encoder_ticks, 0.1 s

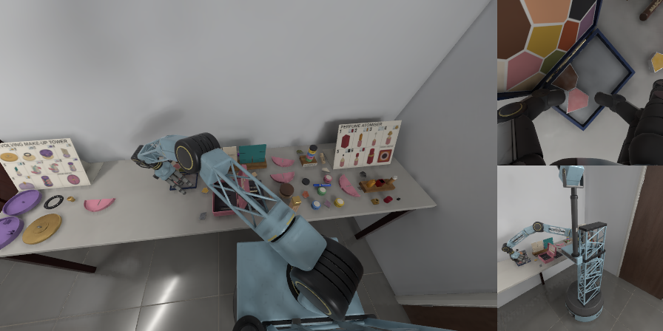R joints -43 73 20 53 143 -72 24, 635 615 825, 10 -32 -94, -72 -67 15, 48, tips 0 -37 158, 30 124 157, 0 35 160, -30 120 161. Torso joints 557. Base. Camera 16 201 1703, 63 -3 -78, -5 -100 0
1554,2880,2278,2651,3671,1231,2326,48,0,-37,158,30,124,157,0,35,160,-30,120,161,557,0,0,2048

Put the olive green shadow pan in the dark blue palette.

1571,2840,2282,2715,3671,1253,2341,49,0,-37,158,30,124,158,0,35,160,-30,126,157,558,0,0,2048
